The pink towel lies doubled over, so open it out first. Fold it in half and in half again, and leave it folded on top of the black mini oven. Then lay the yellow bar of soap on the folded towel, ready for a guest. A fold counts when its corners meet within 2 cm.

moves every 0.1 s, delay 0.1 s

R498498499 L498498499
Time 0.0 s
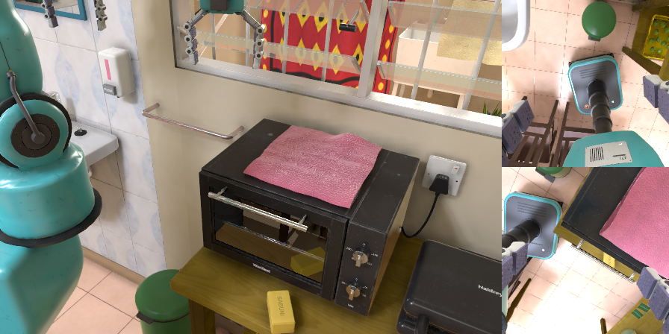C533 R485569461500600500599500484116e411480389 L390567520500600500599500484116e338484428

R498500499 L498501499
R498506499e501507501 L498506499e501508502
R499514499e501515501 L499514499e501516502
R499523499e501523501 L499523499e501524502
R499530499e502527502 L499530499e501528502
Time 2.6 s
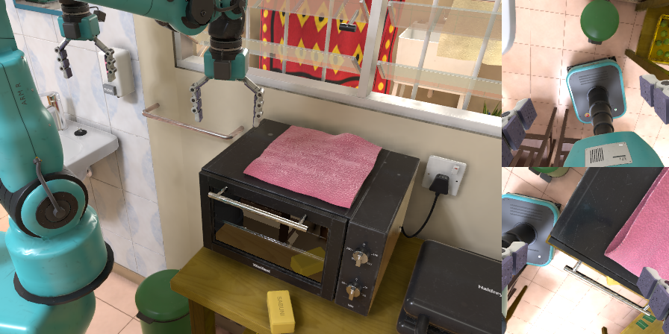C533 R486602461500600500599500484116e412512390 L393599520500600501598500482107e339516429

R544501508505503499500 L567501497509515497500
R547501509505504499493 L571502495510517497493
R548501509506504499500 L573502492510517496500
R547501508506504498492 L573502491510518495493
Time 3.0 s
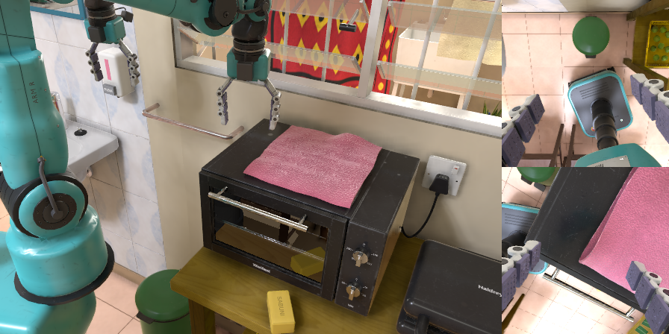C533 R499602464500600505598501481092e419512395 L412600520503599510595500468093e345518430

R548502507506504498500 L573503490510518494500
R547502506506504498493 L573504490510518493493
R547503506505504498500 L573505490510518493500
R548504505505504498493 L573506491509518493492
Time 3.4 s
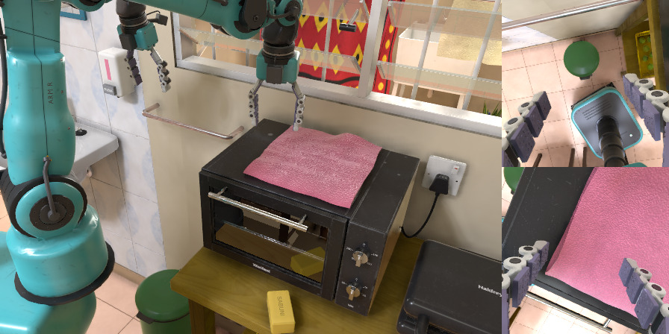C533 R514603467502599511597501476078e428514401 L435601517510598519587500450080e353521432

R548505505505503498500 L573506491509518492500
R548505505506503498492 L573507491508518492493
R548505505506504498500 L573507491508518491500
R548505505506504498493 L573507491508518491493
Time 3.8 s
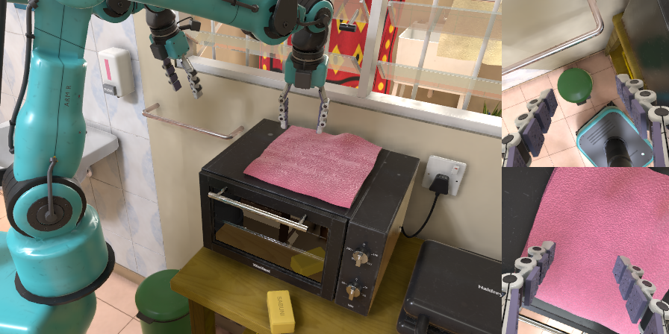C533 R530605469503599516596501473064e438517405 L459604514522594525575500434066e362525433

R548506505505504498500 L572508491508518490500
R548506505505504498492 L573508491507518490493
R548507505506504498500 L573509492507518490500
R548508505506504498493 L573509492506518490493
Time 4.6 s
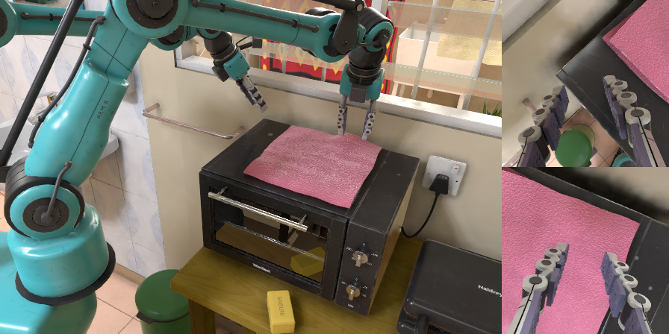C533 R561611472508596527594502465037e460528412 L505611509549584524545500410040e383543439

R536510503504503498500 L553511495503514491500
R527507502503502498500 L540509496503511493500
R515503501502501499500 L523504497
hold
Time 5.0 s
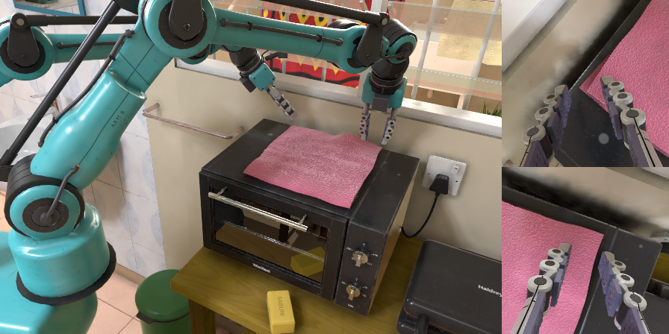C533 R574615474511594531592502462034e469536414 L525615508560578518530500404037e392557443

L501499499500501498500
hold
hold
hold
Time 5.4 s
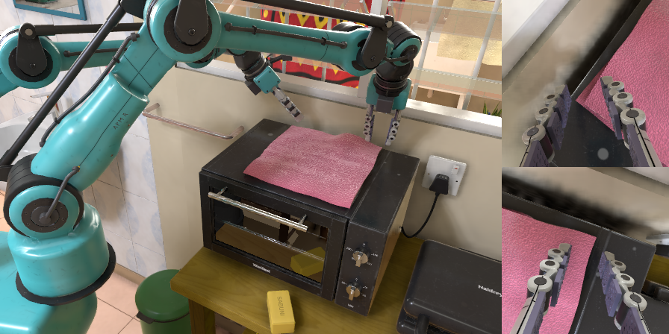C533 R576615474512594532592502461034e470537414 L527616507562577517527499404037e394560444

hold
L498497499
R498496499 L497496499
R497496498
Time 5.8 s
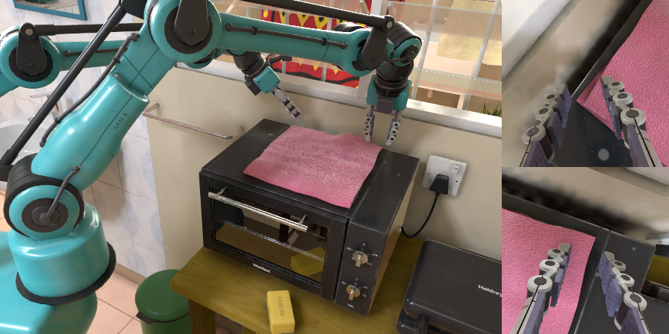C533 R576616474512594532592502461034e470537414 L527616507562577517527499404037e394560444

L498496499
hold
hold
hold
R501506505 L497506496500500502500
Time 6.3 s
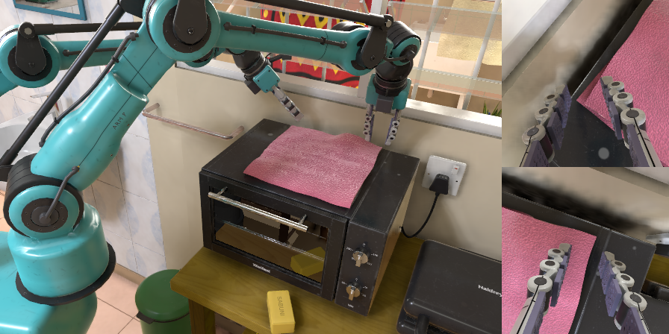C533 R576615474512594532592502461034e470536414 L527615507562577517527499404037e394560444

R502513510 L495514495499500503500
R503519511 L495519494
R502520507 L496520496499500502500
R500518503 L497518497
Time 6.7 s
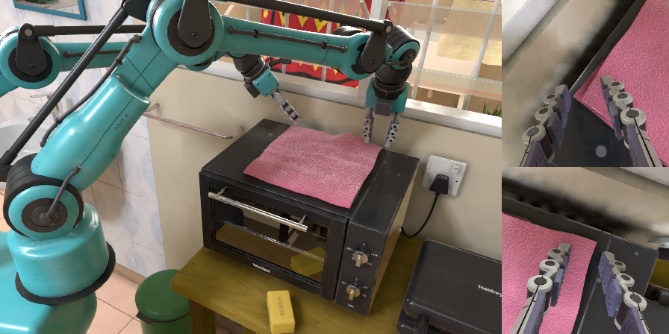C533 R576619476512594532592502461034e471538415 L526619507560578516527499404037e394560444

R498515500500500500493 L498515497500500501493
R497509500 L499510497
R496504500500499500486 L500505496500500500485
R496503500 L500503495
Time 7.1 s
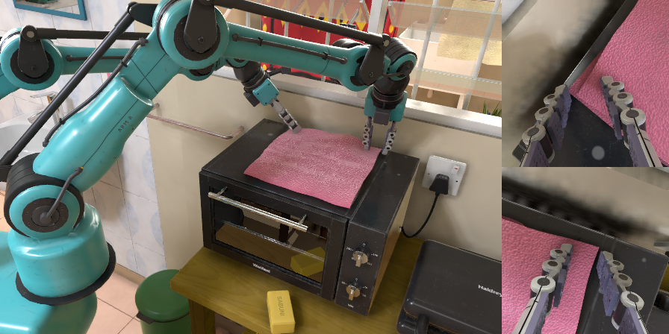C533 R576624477512594532592502461028e473540416 L526624506560579516527499404034e394561444

R496503501500500499490 L501502496500500501490
R495502502500500499490 L501502494500500501490
R495502502500500499491 L501502495501500501493
R495502502 L501502495
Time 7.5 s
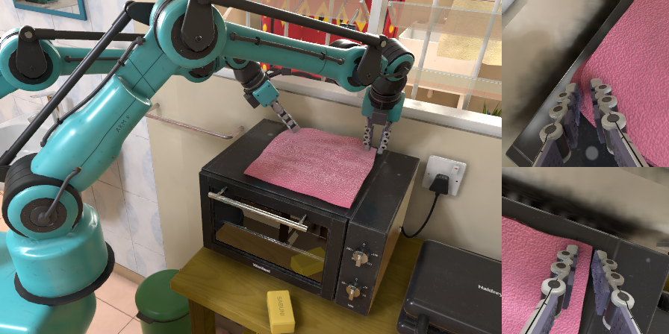C533 R575624477512594533592502462017e472539416 L526624504560579516527499404012e395561443

R494502502500500500494 L501501495
R494502503500500500494 L501501494
R494502502500500500495 L502501494
R495502502500500500495 L501501495500500500495
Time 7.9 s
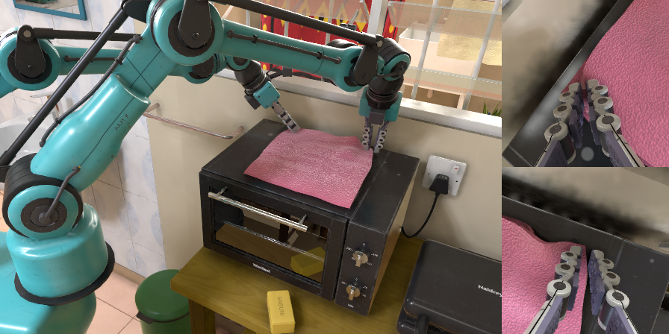C533 R574624478512594533592501462010e471539416 L527624503560578516527499404006e395561442

R496503501500500500495
hold
R498501500 L500499498
R497493498 L499492496
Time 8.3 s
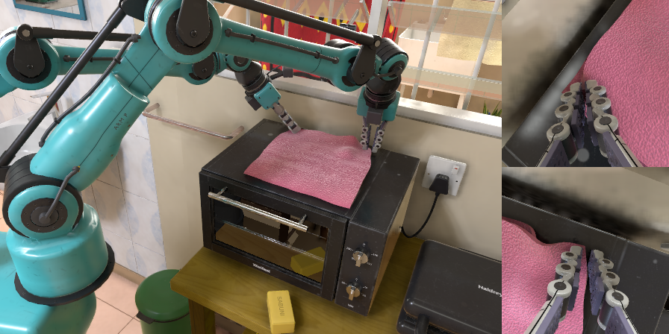C533 R573624478512594533592501461009e470538416 L527624502560578517527499404003e395560442

R496484496 L497483494
R495477494 L496476493
R494474492 L494473493
R495479493 L495478494
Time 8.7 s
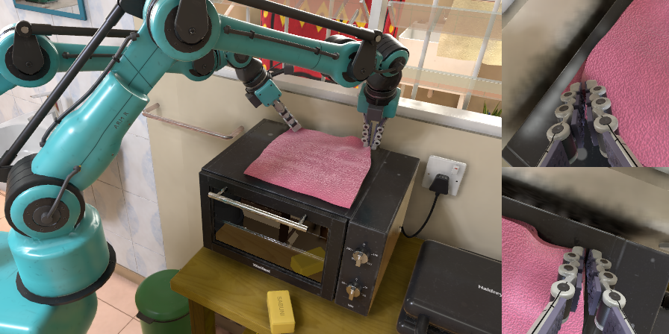C533 R573621478512594533592502462004e469536415 L527621501560579516527499404003e394558441

hold
hold
hold
hold
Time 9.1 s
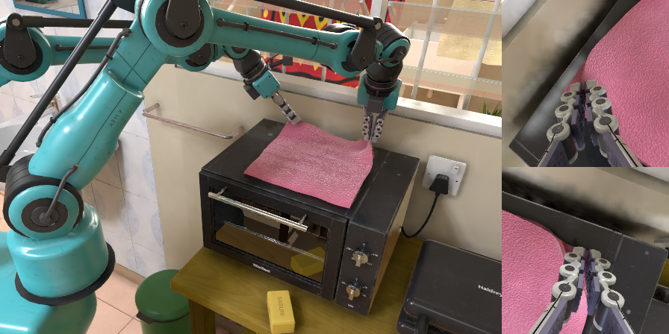C533 R572616476512594533592501462003e467535414 L526616500560579516527499404003e393555440

hold
hold
hold
R498498499 L498498498
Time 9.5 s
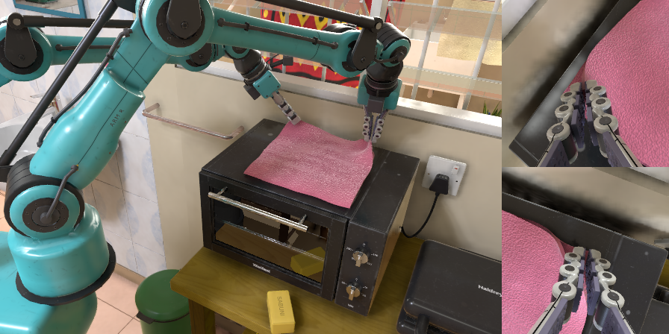C533 R572616476512594533592501462003e467534414 L526616500560579516527499404003e393555440

hold
hold
hold
hold
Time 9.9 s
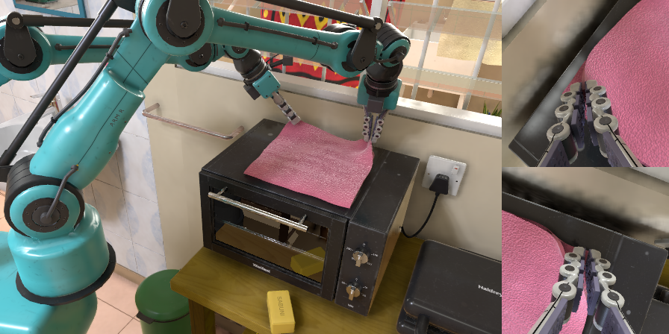C533 R572616476512594533592501462003e467534414 L526616500560579516527499404003e392555440

hold
R496486494499496500500 L496487494500503501500
R493474489499492500500 L493474488500507503500
R488457479499486499500 L488457479500512504500
R483446471500481499500 L483446470500516506500
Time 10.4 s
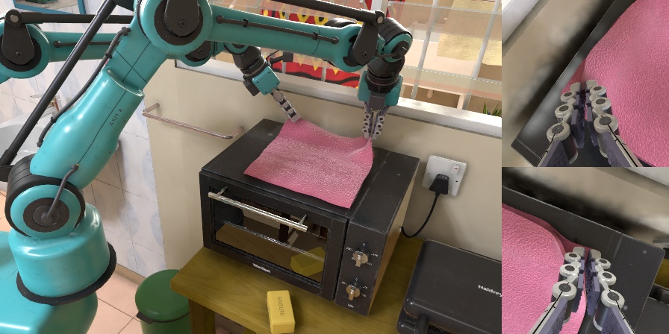C533 R571612475511594532594501466003e466534413 L525613498559580514523500403003e392554439

R479442463500478499500 L480442462499518507500
R476443459500476499500 L478443457499518508500
R474449456500475499500 L477449455499516508500
R474455454499474500500 L476455454499514509500
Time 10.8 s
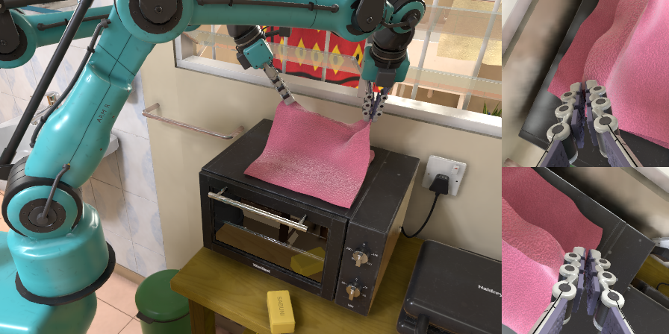C533 R566597466505594534599500485003e461528408 L520597488555583504508500400002e389548437

R473460452498474500500 L475460453499512509500
R471464450497474500500 L474464451498511510500
R469467446496474499500 L473467449498511510500
R467470443495475499490 L471470446497510511500
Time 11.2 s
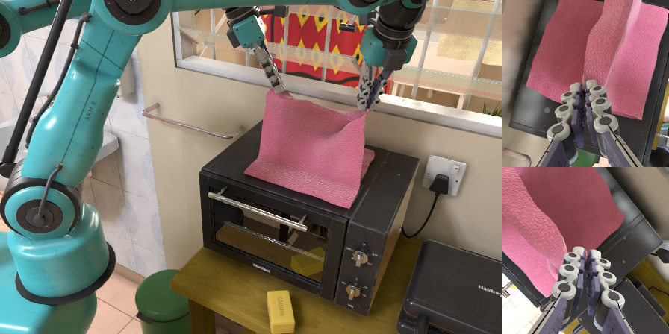C533 R558584451496595532599500513003e456524402 L513584474547588496494499400002e386543432

R465474438495477499500 L468474441497509512500
R463481435495479499500 L466481438496507514500
R462491433495483498500 L465491435496506516500
R462502432495487498500 L464502434495504517500
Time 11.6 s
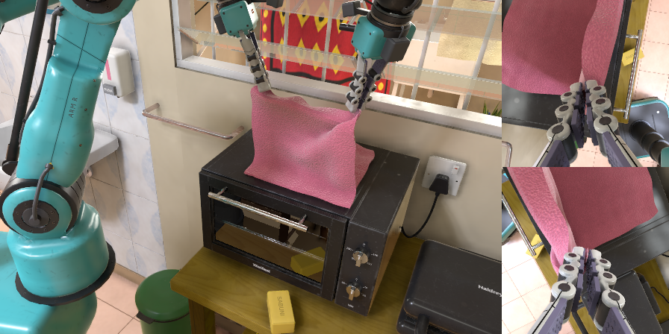C533 R546576431489596526592499540004e448519397 L503576454533594489484494402002e383538427

R463513433496491498500 L464513434493503518500
R464522434496493499500 L464522435492502518500
R465530436496495499500 L465529438492502516500
R466535439496496499500 L466535440492502513500
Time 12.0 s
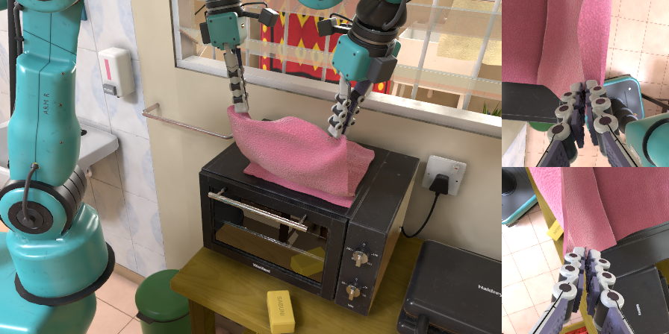C533 R535580410489597521587499550002e435515392 L492580434515597482483484403002e380533420

R468541442496498499500 L467541444492502509500
R470546446 L468546448493501506500
R472553450497500498500 L471553454494501503500
R475557455 L474557458494501502500
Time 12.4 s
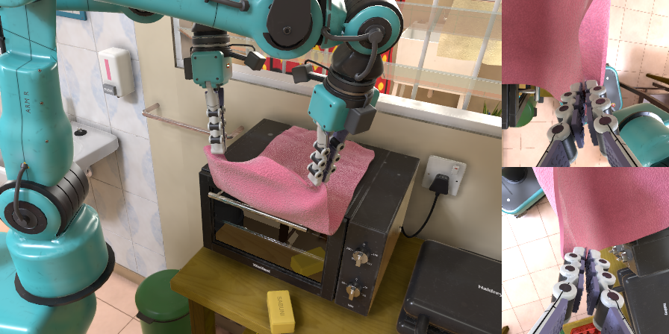C533 R525593393489598518585500552002e427513390 L482593417505596474483475405002e374527414

R478561461497500499500 L478560464
R481560466497500499500 L481559469496500501500
R485552474 L485551476497500501500
R489540481 L489539483
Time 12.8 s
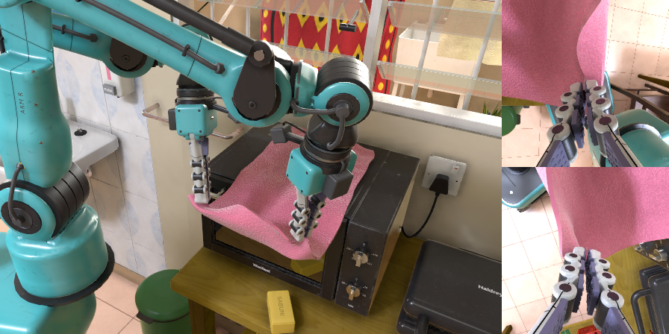C533 R518612381491598516585500552002e426513389 L476612405504595470483471406002e371525411

R493523489 L492523490
R496511495
hold
hold
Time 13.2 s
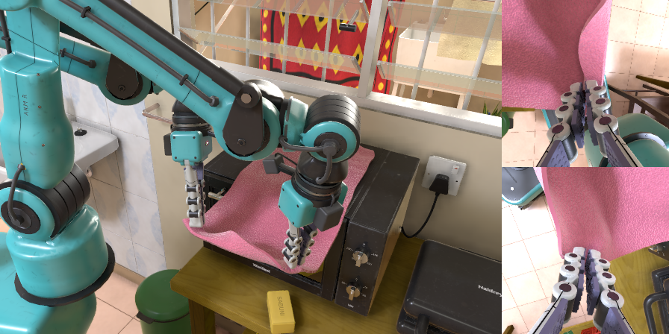C533 R516620377491598515585500552002e429514387 L474620402504595468483469406002e372526411

hold
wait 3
R499496499 L499497500
R501488503 L501488503
R503476508 L504476507
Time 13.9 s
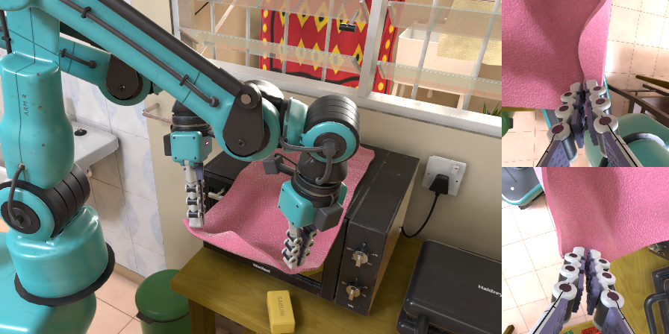C533 R516620377491598515585500552002e429514387 L474620402504595468483469406002e372526411

R508461516 L508461514501499499500
R511449523501500500500 L512449520502499499500
R515442530 L515442526503498498500
R517440535502500501500 L518440531504497497500
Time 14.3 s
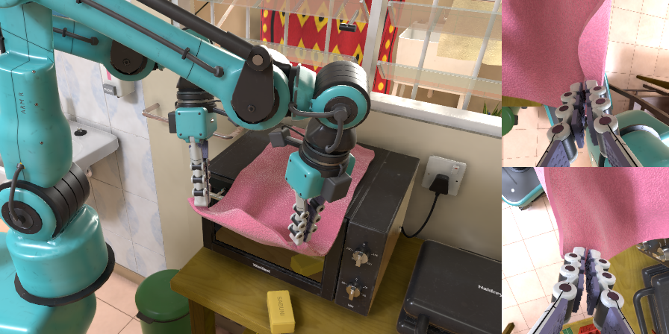C533 R519609382491598515585500552002e426513389 L477609407504595470483471406002e371525411

R520442540502500501500 L521442537504496495500
R522445545503501501500 L523445542505495494500
R525450549504503501500 L525450546506494494500
R527455552505506502500 L526454551508493493500
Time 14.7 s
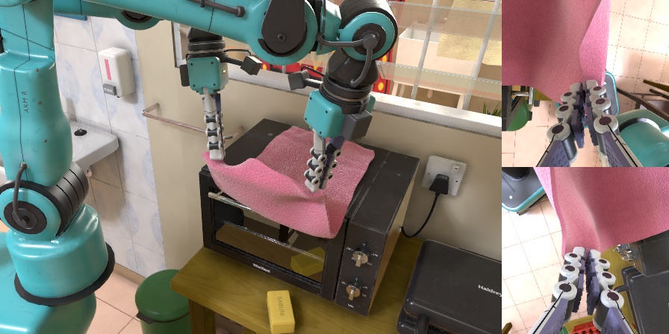C533 R526591395489598517586500552002e426513390 L484591418509596474486475404002e372526414

R529460555506511503500 L528460554509492492500
R531465557507515503500 L530464558510491491500
R532472559508519502500 L531472560510490489500
R532479560507520502500 L531479563510489488500
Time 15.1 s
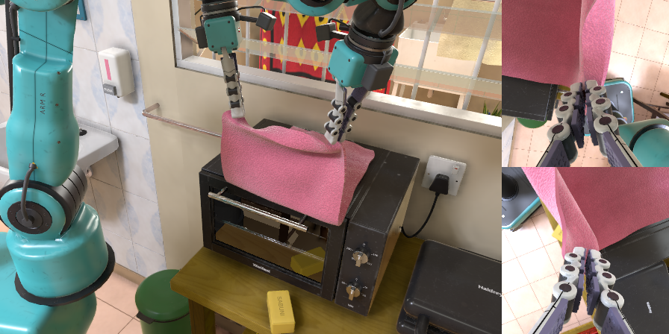C533 R535579412489597523591501542002e434515392 L493579435518597484493485401002e377530418

R530490559506521501500 L529490561509488484500
R528499556505520501500 L527500558508488481500
R525508550504519500500 L523508552507489478500
R522513545503517500500 L520513546507490477500
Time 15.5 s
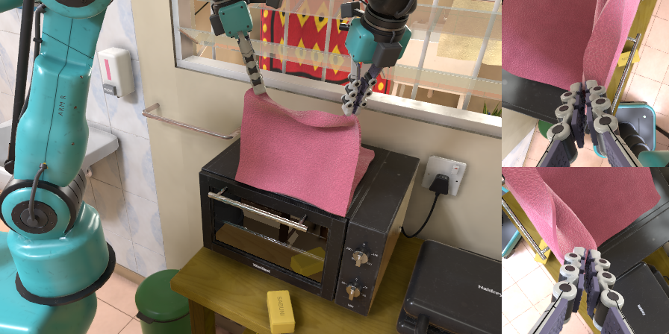C533 R545576430493595530598501522002e442517395 L503576454535594495503494400002e381534423

R521518542503517499500 L518518543507491477500
R521522541502517499500 L518522542506491477500
R522527543502518499500 L520528546506491479500
R524531546501519500500 L523532549505490481500
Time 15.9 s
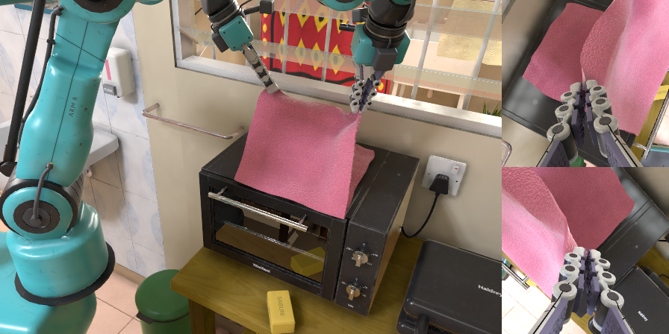C533 R552581442498594533600500506002e447519398 L508581466554584504511498401002e374529424

R524536546501519500500 L526537551504491487500
R524539545501519500500 L529540551503492492500
R522543542501518499500 L530544548501493497500
R520545539501517499500 L529546545501494499500
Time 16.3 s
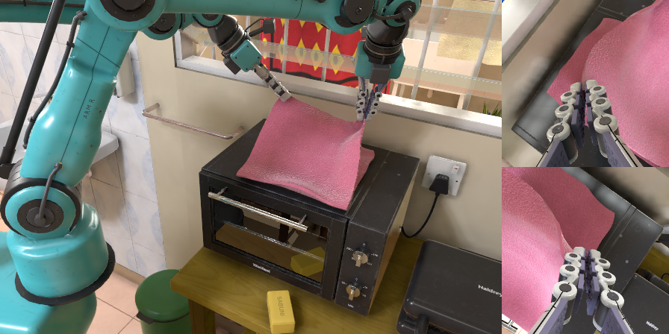C533 R559592457504594534599500486002e454523403 L517593482566574513520500402002e377533429

R518547535500516499500 L527547541501494500500
R515546530500514500500 L524547536
R512539523500511500500 L519540528500496500500
R508530516500508500500 L514531520
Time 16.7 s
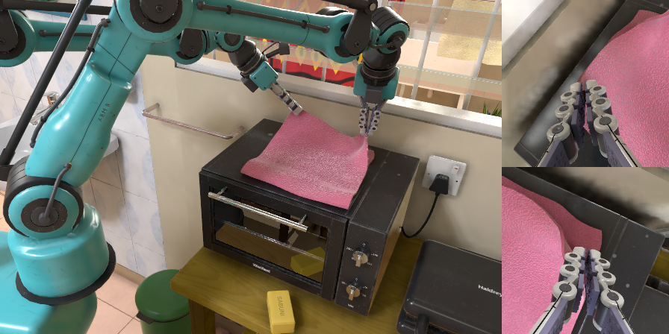C533 R567610470511594532594500467002e461528409 L527610497566573518526500403002e389548437

R504517508 L508518511
hold
hold
hold
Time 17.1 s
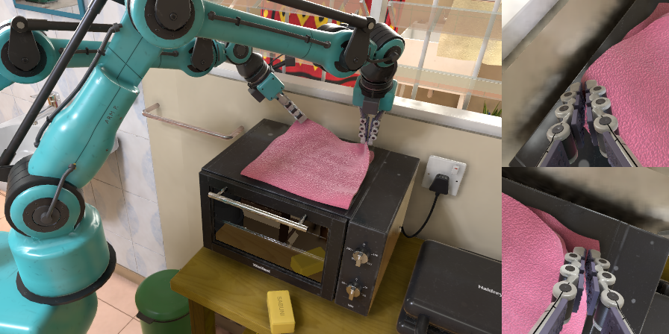C533 R569616473513594532592500462002e464531412 L530616502565573519528500404002e393557440

R499498500500501500500
R499499500
hold
L498498499
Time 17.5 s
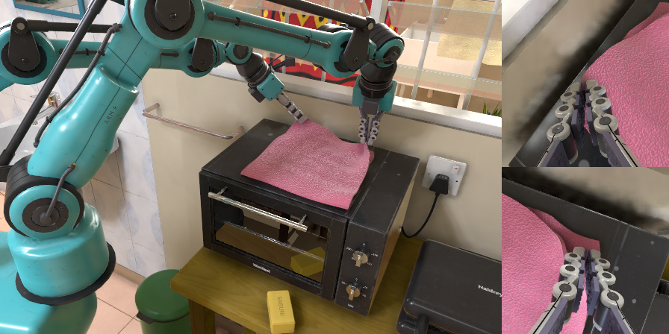C533 R569616473513594531592500461002e464531412 L530616502565573519528500404002e394557440

R501501501 L498501501
R505507506 L499507505500499502500
R508513509 L501513508499499503500
R507517508 L502516508
R504515505500500500513 L501515505500500502513
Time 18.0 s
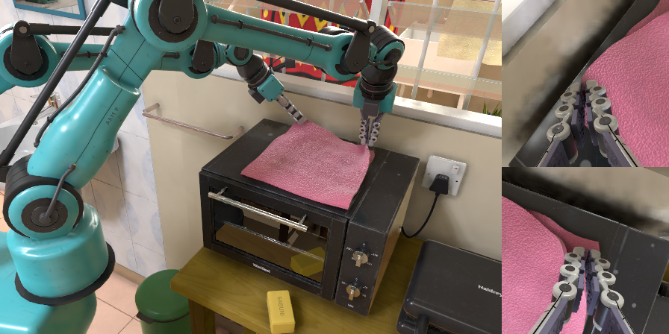C533 R570618475513594531592500461002e466533413 L530618503564574519528500404002e395559441

hold
hold
L498499499500500500500
R501495498501500499514 L497495502500500500514
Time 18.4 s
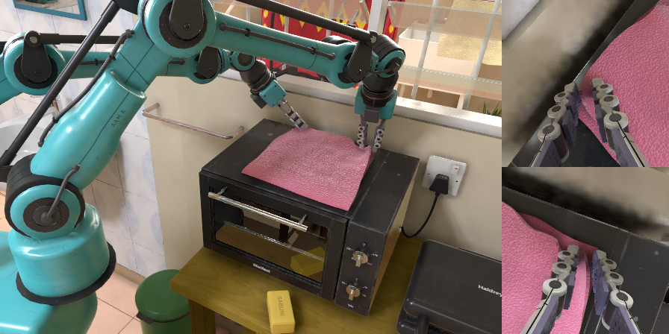C533 R571622476513594531592500461015e468535415 L531623504563576519528500404015e396563442

R506489496 L496489507
R507478494500500500514 L495478508500500500514
R504466491500500500500 L493466504
R496463489500500500505 L492463496500500499505
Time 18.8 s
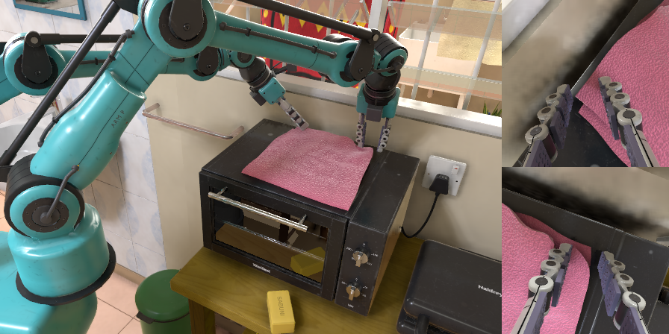C533 R573620476514594532592500461039e468535414 L531620506563576518528500404039e396563443

R487467486 L491467488
R484477486 L492478485
R488487490 L495487488
L497494494500500500500
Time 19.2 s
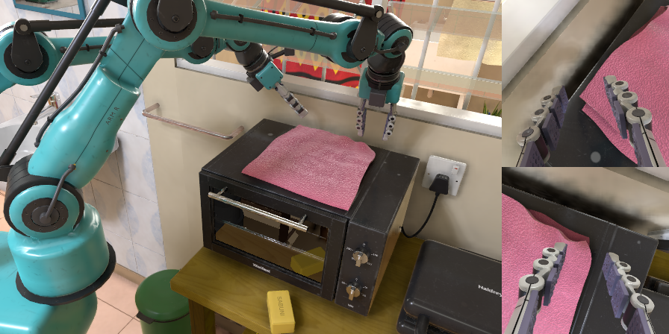C533 R571611473513594532592500461044e464531412 L529611505563575518528500404044e393557441

hold
hold
R498498499
R498497498500499500503
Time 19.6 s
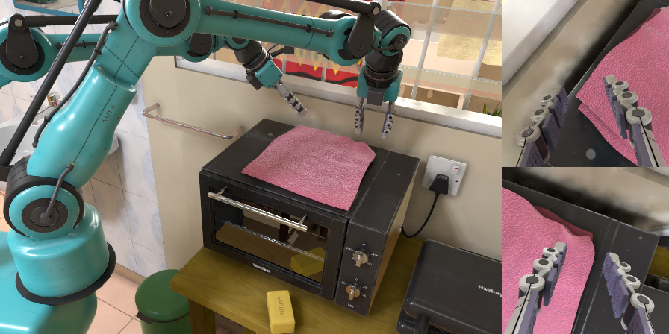C533 R570610471513594532592500461044e463530411 L528610503563575518528500404044e393556441

R499498498501496499500
R502500498502493497507
R505502498504488495500
R507504497506484494506
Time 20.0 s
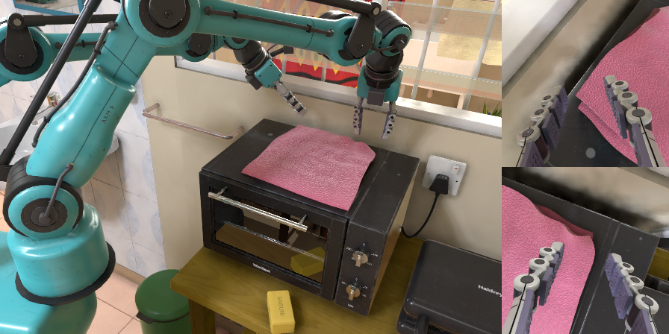C533 R570609471513594532593500463050e463530411 L528610503563575518528500404044e393556441

R508504497507481493500
R509504496508479493506
R510505496509479494500
R511505496509478495506
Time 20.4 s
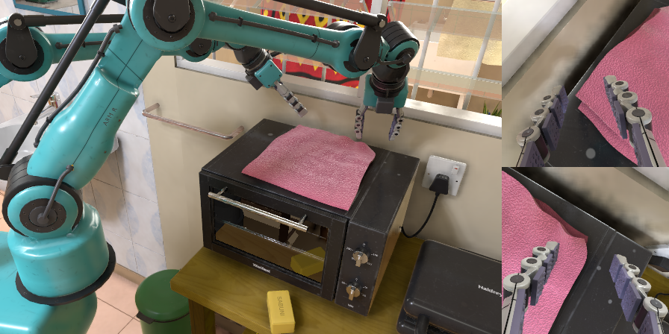C533 R573612470513590541598495482064e465531409 L528610503563575518528500404044e393556441

R511505495510478495500
R511505495510478495507
R511505495511479496500
R511505495511479497505
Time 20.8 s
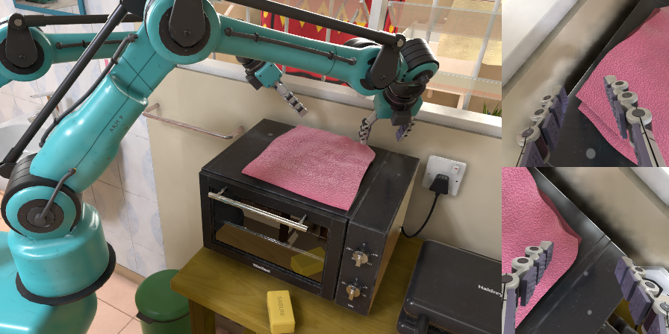C533 R576614469506585552599490505076e471536407 L528610503563575518528500404044e392556441

R511505495510480498500
R511505496510480499503
R509504497508484499500
R506503497507487500500
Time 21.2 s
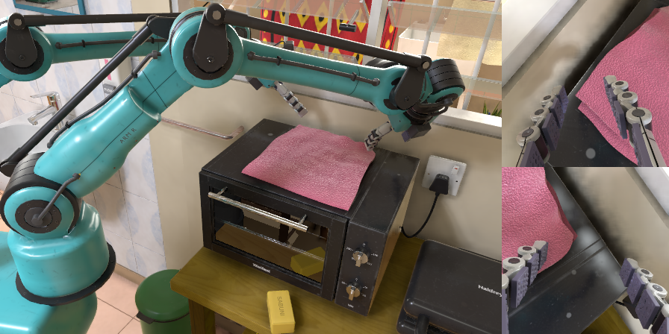C533 R580616468497579561596486523083e480545406 L528610503563575518528500404044e392556441

hold
R500499498
hold
hold
